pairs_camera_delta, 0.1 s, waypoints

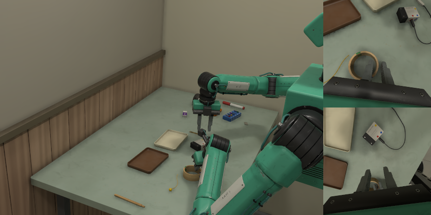R 181 87 1674, -5 91 40, 100 4 3, 33. L 156 243 1596, -23 50 83, 95 -8 31, 20. Camera 891, 5 -91 -40

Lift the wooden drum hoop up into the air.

R: position x=+0 y=+0 z=+1 rotation rx=+0.0 ry=-0.7 rz=-0.2 | L: position x=-1 y=+11 z=+4 rotation rx=+0.2 ry=+0.0 rz=+0.0
